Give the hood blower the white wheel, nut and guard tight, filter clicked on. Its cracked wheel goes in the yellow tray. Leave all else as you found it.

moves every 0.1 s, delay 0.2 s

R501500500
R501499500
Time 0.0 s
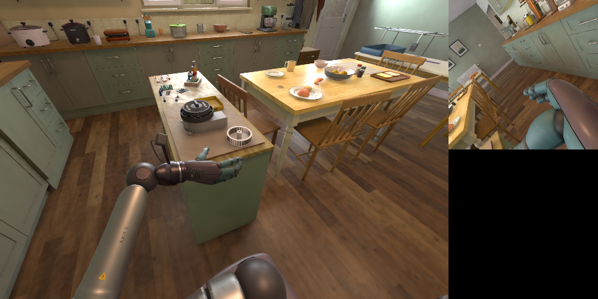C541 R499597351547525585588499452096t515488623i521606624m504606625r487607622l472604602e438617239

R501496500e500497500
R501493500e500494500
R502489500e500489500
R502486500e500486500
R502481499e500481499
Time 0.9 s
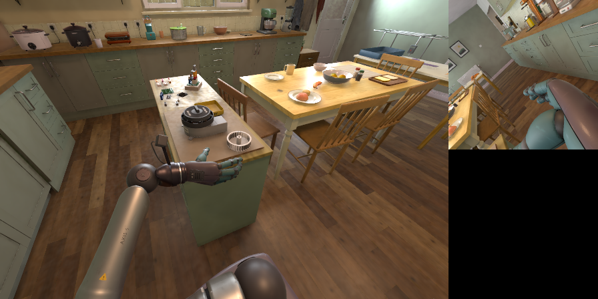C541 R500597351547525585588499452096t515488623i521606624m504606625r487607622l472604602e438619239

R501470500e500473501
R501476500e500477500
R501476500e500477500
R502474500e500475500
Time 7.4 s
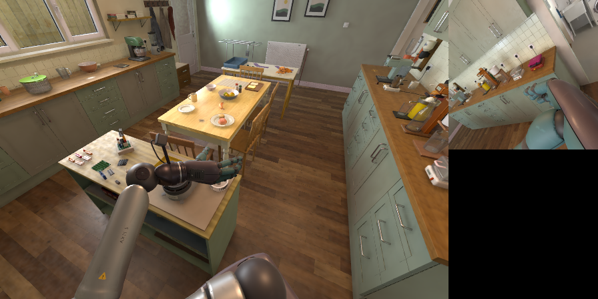C541 R499597352547525585588499452096t515488623i521606624m504606625r487607622l472604602e442617238

B528566429
B527566428
B527565429
B527564431
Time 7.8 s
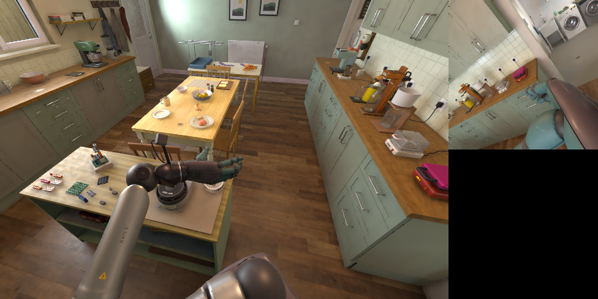C541 R500597352547525585588499452096t515488623i521606624m504606625r487607622l472604602e443617238

B526563432
B526562433
B525560435
B524558438
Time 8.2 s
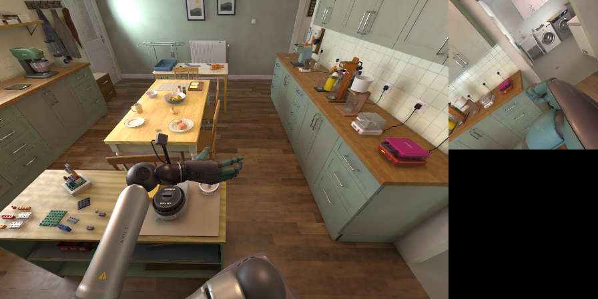C541 R500597352547525585588499452096t515488623i521606624m504606625r487607622l472604602e442617238

B522556440
B522554442
B521552444
B519549448
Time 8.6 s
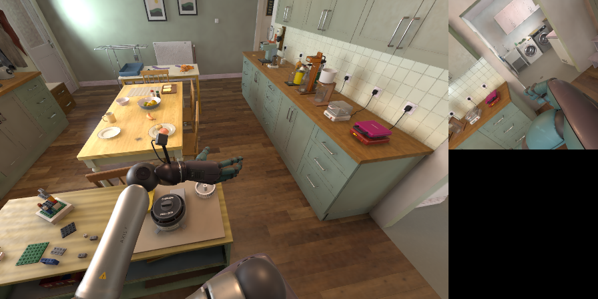C541 R500597352547525585588499452096t515488623i521606624m504606625r487607622l472604602e442617238

B517545451
B516542455
B515539458
B514536462
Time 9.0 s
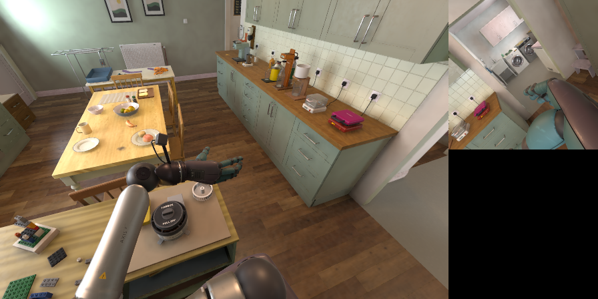C541 R500597352547525585588499452096t515488623i521606624m504606625r487607622l472604602e441617239

B512532466
B511528470
B509524474
B507521478
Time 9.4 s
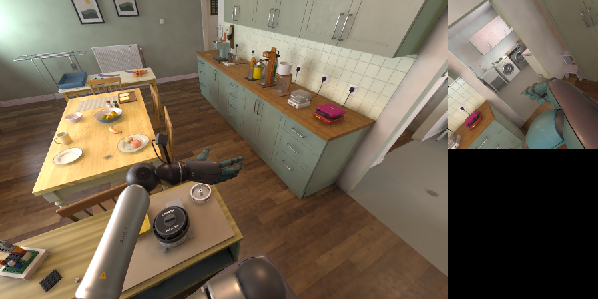C541 R500597352547525585588499452096t515488623i521606624m504606625r487607622l472604602e440617239

B506517483
B505512487
B503507492
B501503496
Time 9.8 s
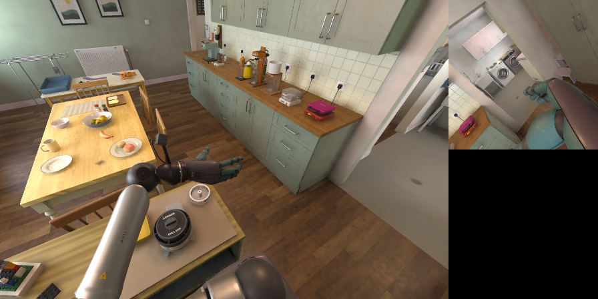C541 R500597352547525585588499452096t515488623i521606624m504606625r487607622l472604602e439617239

hold
hold
hold
hold
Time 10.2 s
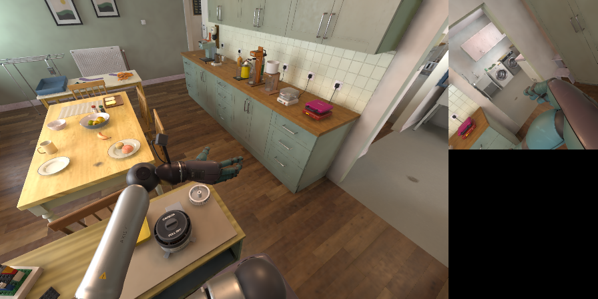C541 R500597351547525585588499452096t515488623i521606624m504606625r487607622l472604602e438617239

hold
Ri501500500r500495501
Rm501500500r500472499l501485506
Ri502500500m502500500r501440477l505454502
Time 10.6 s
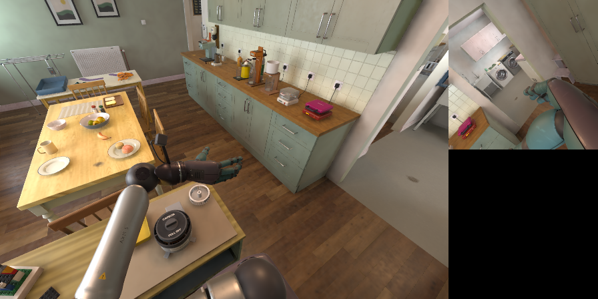C541 R499597351547525585588499452096t515488623i521606624m504606625r487607622l472604602e438617239

Rr502441452l507437478
Rr505466447l506452454
Rr503492467l504481457
Rr500499492l500500479
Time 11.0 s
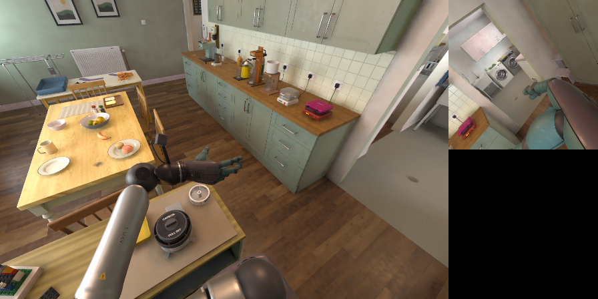C541 R499597351547525585588499452096t515488623i523605624m506606625r490542588l476547595e438617239

Rr500500498l501500496
R501502500499499499500t500509501i501488501m500491500r499500498l501500497
R497508500495498497500t500512501i501485501m500488500
R491516500489496493500t500513501i500487500m500488500
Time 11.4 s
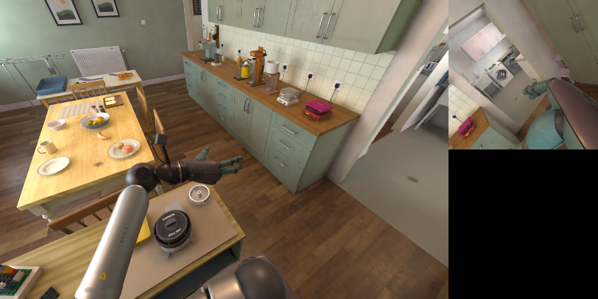C541 R499597351547525585588499452096t515488623i523605624m506606625r490540568l479538563e438617239

R485524500482493489500t500512500i500489500m500488500
R481531500477489486500t500513500i500488500m500488500
R478537500475486484500t500512500i500487500m500488500
R476540500474484483500t500512500i500488500m501488500
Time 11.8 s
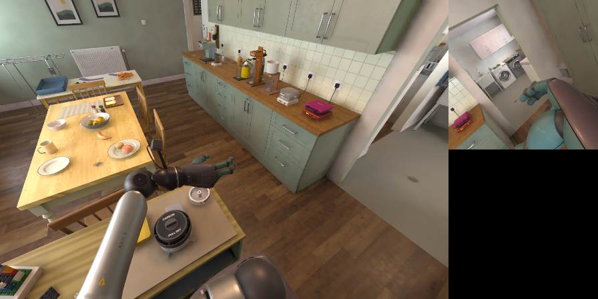C541 R495603352544534583590483459069t515504624i524587625m506590625r490540566l479539560e439618236

R475541501474482483500t500511500i500495500m501488500
R474542501474481484500t500509500i500495500m500495500
R475542501475480485500t500502500m500495500
R474542501476478486500t500502500e515478483
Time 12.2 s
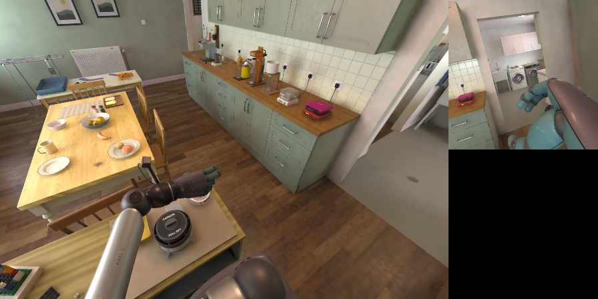C541 R486618352537551577589456487041t515519624i524574625m507575625r490540566l479539560e444617227

R474542501477477487500t500505499i500497499m500495499r500500499
R475542501477475488500t500502500i500499500m500499500r500501500
R475542501478474488500
R475542502479473489500
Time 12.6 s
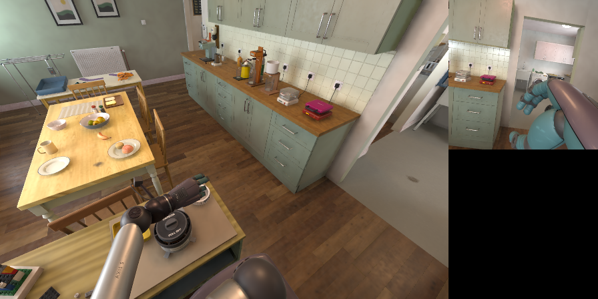C541 R476634352528567568578442525032t515523624i524571625m506571625r490540566l479539560e449611221

R475542502481472491500
R474542502482471492500
R475542501483470493500
R475542502483469494500
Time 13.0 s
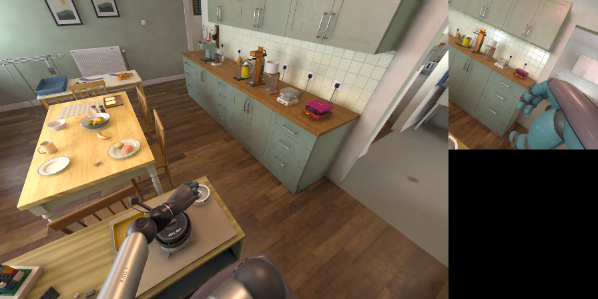C541 R466650352517581557555445563034t515522624i524571625m506571625r490541566l479539560e452602219

R475542502484468495500
R474542502486468496500
R475543502487467498500
R475543502488467499500
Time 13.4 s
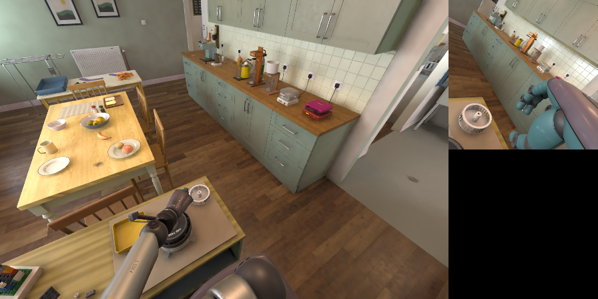C541 R456666353504590543521457588034t515522624i524571625m506571625r490541566l479539560e451592226

R475542503489466500500e476507547
R476540503490466501500e474517548
R479537502491468503500
R484531501493472504500
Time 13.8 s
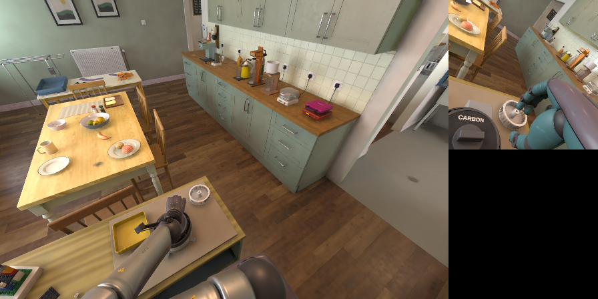C541 R446682353491595529482470594034t515522624i524571625m506571625r490541566l479539560e444590240

R489523501495480503500
R494515501497487502500
R497507501
hold
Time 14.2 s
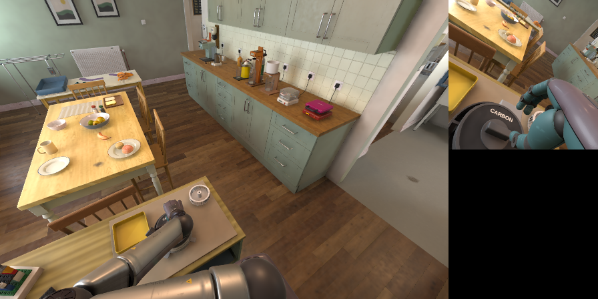C541 R439693352481597516454477586034t515522624i524571625m506571625r490541566l479539560e437599255

hold
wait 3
R503499500
R503498500
hold
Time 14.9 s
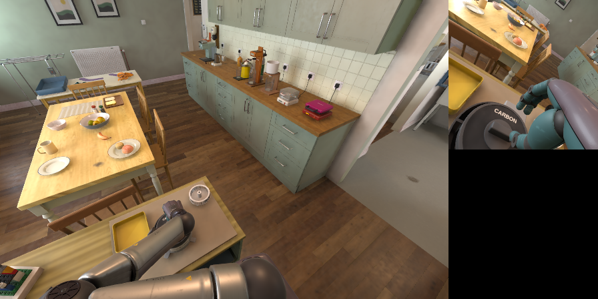C541 R438694353480597515451477584034t515522624i524571625m506571625r490541566l479539560e436601258

hold
hold
R498514501e497518500
R496528501501499501500
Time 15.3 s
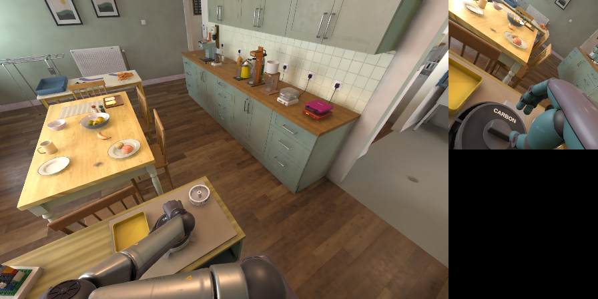C541 R439694353480597515451477584034t515522624i524571625m506571625r490541566l479539560e436600258

R495536501
R498534501
R500527500500500500500e497528502
R502519500
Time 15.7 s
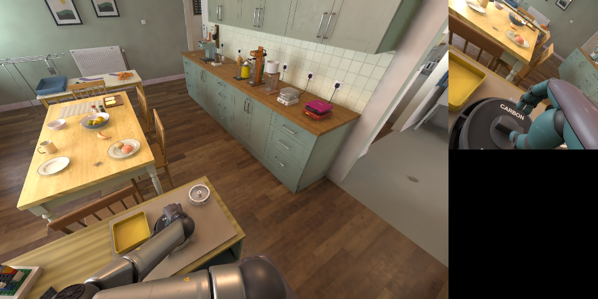C541 R437702353479597516451476584034t515522624i524571625m506571625r490541566l479539560e434608258

R501510499
hold
hold
hold
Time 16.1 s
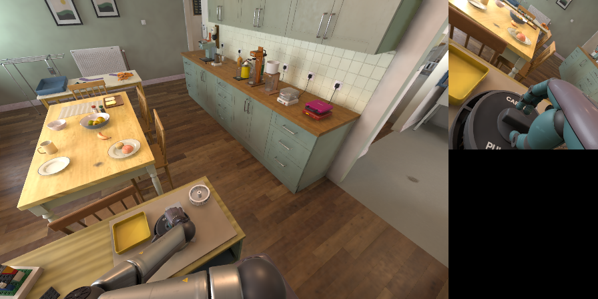C541 R437709353480597515451476584033t515523624i524571625m506571625r490541566l479539560e433617259

R500501500t500503500i500495500m500495500
R500500499
Rt500504500i500495500m500495500
Rt500504500i500495500m500495500
R501499500t500504500i500495500m500495500
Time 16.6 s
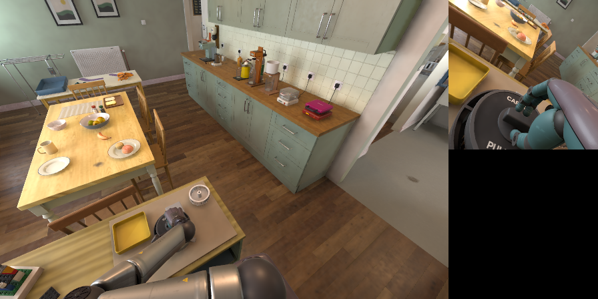C541 R437709353480597515451477584027t515525624i524567625m506567625r490541566l479539560e433616259

Rt500504500i500495500m500495500
Rt500504500i500499500m500494500
Rt500504500m500500499
Rt500504500i500501499m500501499
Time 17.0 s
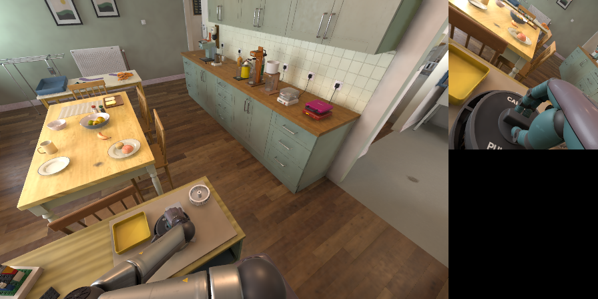C541 R437709353480597515451476584018t515530624i524562626m507562626r490541566l479539560e433616259

Rt500504500
R502501499t500504500
R501499499t500500499
R501479499t501512496i499493498m499493497r500500498l500500499
R501460500t503524490i498486496m499486494r500500497l500500497e505462496
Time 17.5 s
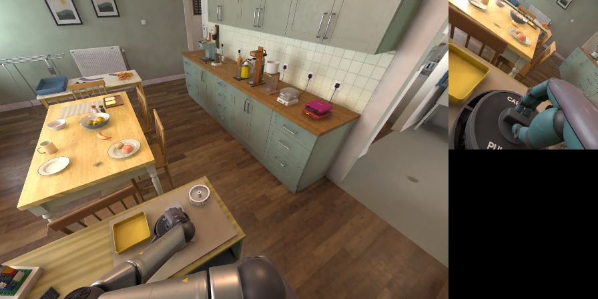C541 R437709353480597515451476584015t515534624i524564625m507564625r490541566l479539560e433616259

R502461500t504533484i497482494m499482492l501500497e506465497
R503478500r500500497l501501497
Rt503519490i498489496r500500497l501501497
Rt499489506i501501502m500503504r500500503l500500503
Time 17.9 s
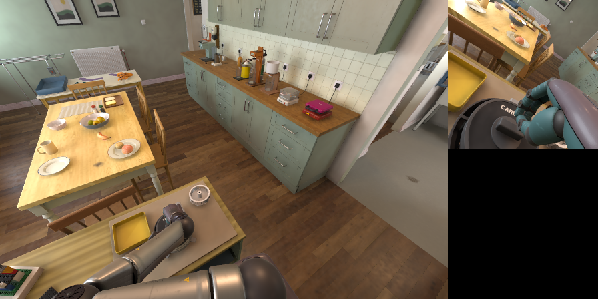C541 R437700353479597516451476584000t516549619i523556623m506554621r490540564l479539557e434607258

Rt499490506
Rt499493504i500499501m500501503
Rt499499501i500496500m500497501
Rt499487500i500508500m500510500
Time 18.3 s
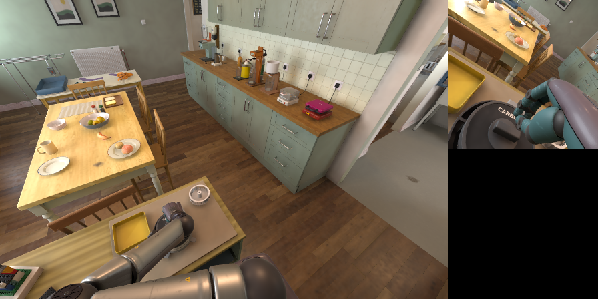C541 R437698353480597515451476584000t516544623i524557625m506555624r490540565l479539558e435605258

R501500500498500498500t500480500i500516500m500517500
R500501500496500495500
R499502501494499492500t500490500
R499503502493499490500
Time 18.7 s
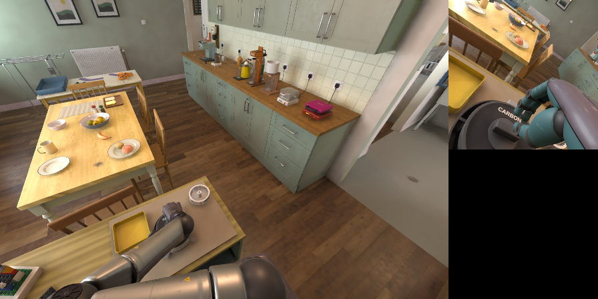C541 R437698353480597515451477584015t515532624i524563625m506562625r490540566l479539559e435605258

R499503502492499489500
R499502502492500489500
R499501501494499491500
R500504501496500494500e504488511
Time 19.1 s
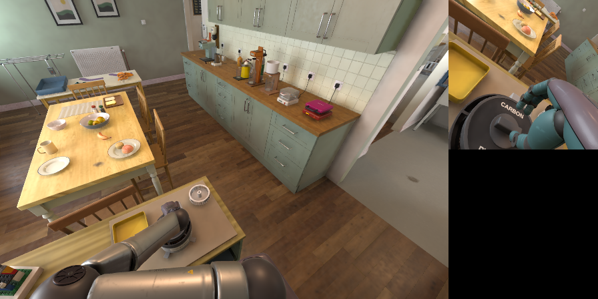C541 R437699353491599506448490585034t515522624i524572625m506571625r490540566l479539559e436596264

R500511500e498506505
R501518499499500499500e493519501
R501521499
R502520500
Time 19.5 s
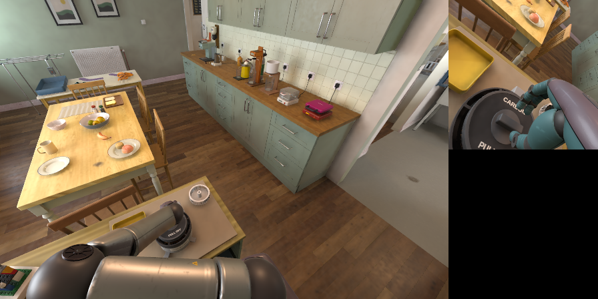C541 R436701353500600500448500585034t515522624i524572625m506571625r490540566l479539559e438591269

R502517500
R502513500
hold
hold
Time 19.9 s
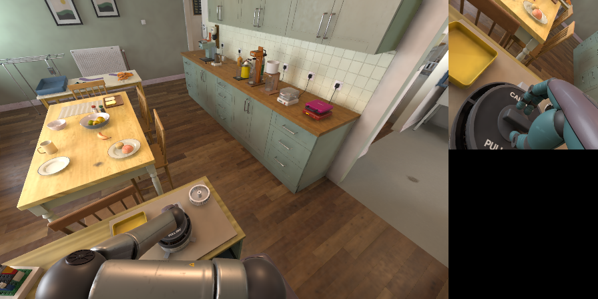C541 R437709353500600500447500585034t515522624i524572625m506571625r490540566l479539559e435598269

hold
Rt500504500i500497500m500497500
R501500499t500505500i500496500m500496500
Rm500496500
R501500500t500505500i500496500m500496500
